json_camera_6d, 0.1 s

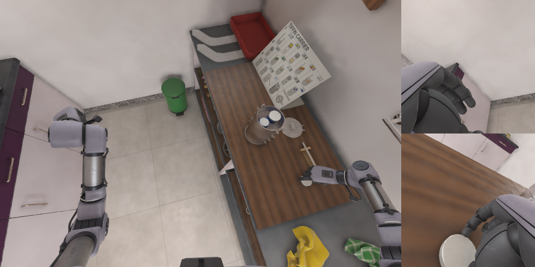R 555 240 794, -2 36 93, -96 -26 8, 34, tips 15 11 125, 23 77 125, 5 44 72, -11 40 64, -27 38 57. L -470 -47 620, -18 19 97, 68 74 -1, 32, tips 16 -23 125, 23 -71 125, 5 -70 125, -13 -71 122, -33 -72 109. Base. Camera 856, 0 -36 -93
{"right": {"position": [0.555, 0.240, 0.794], "rotation": [-0.270, 0.896, -0.353, -0.963, -0.258, 0.081], "gripper": 0.034, "thumb": [0.015, 0.011, 0.125], "index": [0.023, 0.077, 0.125], "middle": [0.005, 0.044, 0.072], "ring": [-0.011, 0.040, 0.064], "little": [-0.027, 0.038, 0.057]}, "left": {"position": [-0.470, -0.047, 0.620], "rotation": [0.713, -0.651, 0.260, 0.677, 0.736, -0.013], "gripper": 0.032, "thumb": [0.016, -0.023, 0.125], "index": [0.023, -0.071, 0.125], "middle": [0.005, -0.070, 0.125], "ring": [-0.013, -0.071, 0.122], "little": [-0.033, -0.072, 0.109]}, "base": [0.000, 0.000, 0.000]}

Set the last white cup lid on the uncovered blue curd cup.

{"right": {"position": [0.555, 0.240, 0.793], "rotation": [-0.270, 0.896, -0.353, -0.963, -0.259, 0.081], "gripper": 0.019, "thumb": [0.015, 0.018, 0.124], "index": [0.023, 0.072, 0.125], "middle": [0.005, 0.044, 0.069], "ring": [-0.011, 0.040, 0.061], "little": [-0.027, 0.038, 0.056]}, "left": {"position": [-0.470, -0.047, 0.620], "rotation": [0.713, -0.651, 0.260, 0.677, 0.736, -0.013], "gripper": 0.033, "thumb": [0.015, -0.023, 0.125], "index": [0.023, -0.071, 0.125], "middle": [0.005, -0.070, 0.125], "ring": [-0.013, -0.070, 0.122], "little": [-0.033, -0.072, 0.109]}, "base": [0.000, 0.000, 0.000]}
